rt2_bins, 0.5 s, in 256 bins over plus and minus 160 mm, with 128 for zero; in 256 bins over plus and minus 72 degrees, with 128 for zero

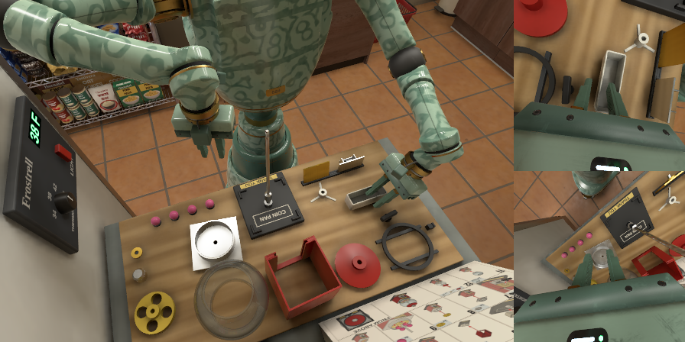R 366 -233 251, 0 1 -100, 42 91 1, 26. L 510 141 44, -1 -53 -85, -100 1 1, 28. Base. Camera 788 -261 792, -53 15 -84, 34 94 -4

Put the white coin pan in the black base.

0 128 128 128 128 128 128 194 128 128 128 128 128 128 255 128 128 128
